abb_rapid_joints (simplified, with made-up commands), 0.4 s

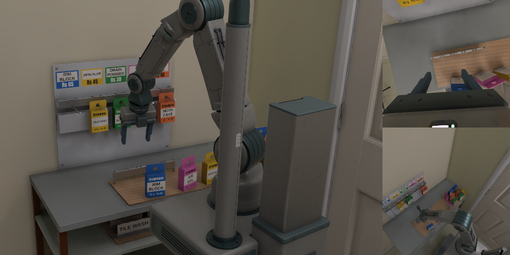R joints -20 17 -9 123 -8 26 30, 507 75 194, 26 -5 -97, -20 -98 0, 75. Torso joints 533. Base. Camera -882 835 818, 76 -54 -34, -57 -82 3
MoveAbsJ [-20.0,17.1,-8.6,123.5,-7.7,25.8,30.1], v10, fine, tool0;
g_MoveTo 74.8;
Set_torso [532.6];
Set_base [0.0,0.0,0.0];

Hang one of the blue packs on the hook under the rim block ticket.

MoveAbsJ [-24.0,14.2,-13.7,138.8,-12.3,14.5,38.1], v300, fine, tool0;
